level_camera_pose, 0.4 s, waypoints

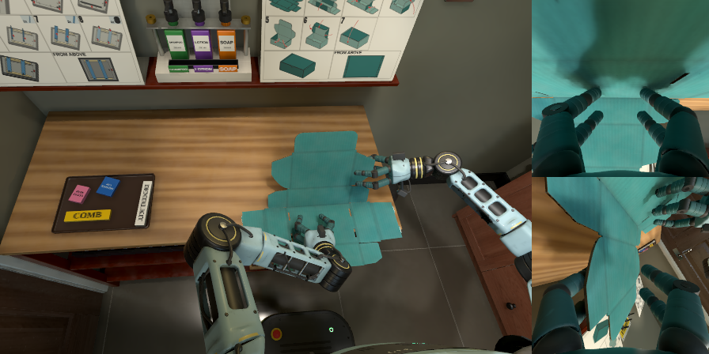R 328 723 413, -90 42 12, -33 -47 -82, 55, tips 19 -36 131, 19 35 131, -19 35 131, -19 -35 131. L 190 828 287, -5 63 77, -100 0 -7, 50, tips 18 33 131, 19 -33 131, -19 -33 131, -19 33 131. Base. Camera 1637, 5 88 47, 100 -6 0
R582681353410542512467453418055t500500500i500500500m500500500r500500500 L547707322495563577400500493050t500500500i500500500m500500500r500500500 B500500500

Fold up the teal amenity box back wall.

R587681332413549495510507401052t500503500 L547709321494564576400500492051t502498501i500498501
